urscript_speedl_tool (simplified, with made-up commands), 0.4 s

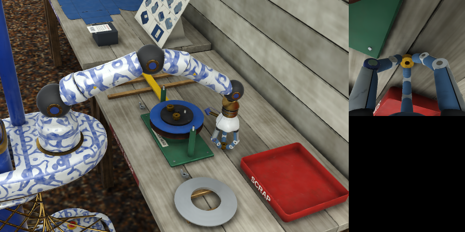R 255 1039 1199, 0 100 0, 91 0 41, 22, tips 0 -19 146, 18 10 146, -15 9 146. Base. Camera 1063, 4 61 79, 100 -6 0

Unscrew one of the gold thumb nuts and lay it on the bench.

speedl(in_tool([0.000, -0.001, -0.008, 0.00, 0.00, -0.03]), a=5)
rq_move(211)
set_thumb([0.000, -0.032, 0.014])
set_index([0.042, 0.026, 0.022])
set_middle([-0.041, 0.021, 0.020])
set_base([0.000, 0.000, 0.000])
